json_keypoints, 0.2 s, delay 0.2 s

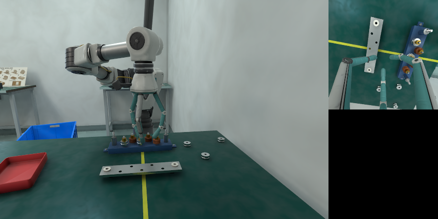R 764 -200 106, 0 0 -100, -84 55 0, 46, tips 0 -29 199, 26 15 199, -26 15 199. Base. Camera 1295 -349 329, -90 37 -24, 38 93 0
{"arm": {"points": [763.8, -199.7, 225.9, 791.8, -217.8, 106.0, 736.8, -181.7, 105.8], "thumb": [0.0, -29.1, 199.4], "index": [25.5, 14.7, 199.2], "middle": [-25.6, 14.6, 199.4]}, "base": [0.0, 0.0, 0.000]}

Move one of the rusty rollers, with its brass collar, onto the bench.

{"arm": {"points": [679.6, -137.6, 241.0, 692.2, -162.8, 121.0, 667.0, -112.8, 121.0], "thumb": [0.0, -25.7, 199.5], "index": [23.2, 13.1, 199.2], "middle": [-22.2, 12.8, 199.4]}}
